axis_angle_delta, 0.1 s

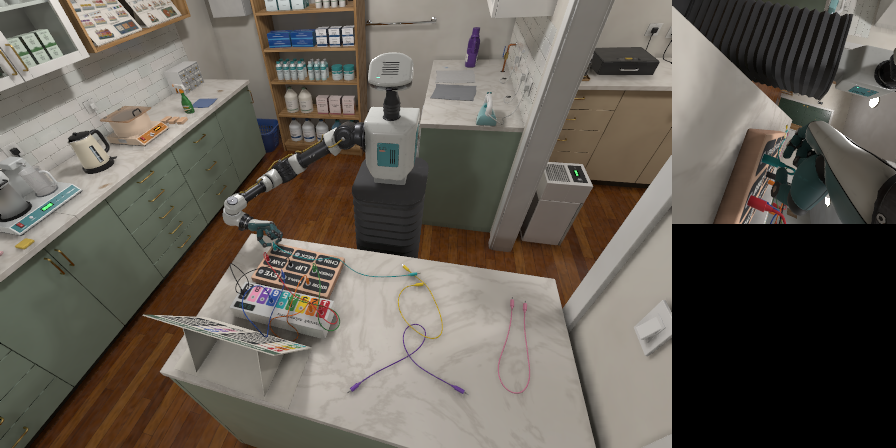R 405 -423 942, 61 63 -47, -72 70 0, 6, tips 18 32 106, 18 62 108, 6 44 73, -10 40 64, -22 40 58. Base. Camera 1198 172 1898, -69 -27 -68, -28 96 -9

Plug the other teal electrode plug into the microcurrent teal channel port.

position: -0.1 -0.1 0.2; gripper: 0.6; thumb: 0.0 0.0 0.0; index: 0.0 0.0 0.0; middle: 0.0 0.0 0.0; ring: 0.0 0.0 0.2; little: 0.0 0.0 0.1
base: 0.0 0.0 0.0
